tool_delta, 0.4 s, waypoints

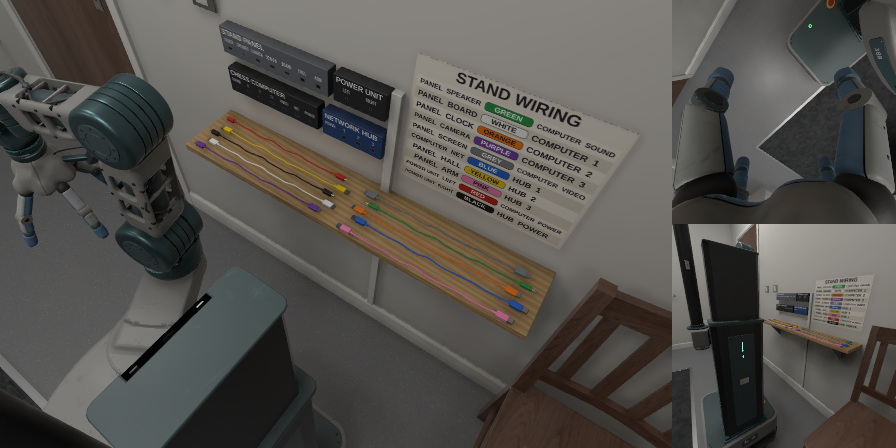R -535 707 576, 0 100 0, -59 0 -80, 160, tips 0 -93 158, 93 0 158, 0 93 158, -93 0 158. Base. Camera 1693, 0 80 61, 100 0 0

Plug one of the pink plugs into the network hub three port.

R502500499500500500500m500500500 B424501495
